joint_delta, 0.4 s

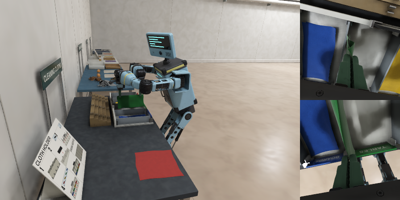R joints 118 -4 -87 94 -83 92 -83, 363 109 195, 0 -1 -100, 3 -100 1, 2. L joints 109 23 -77 81 86 -102 59, 554 114 193, -1 0 -100, 2 -100 0, 2. Torso joints 447. Base. Camera 676 1721 743, -23 -91 -34, -97 23 4

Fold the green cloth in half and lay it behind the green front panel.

R500499500500500500500501 L500501500502500500500501 B494477500
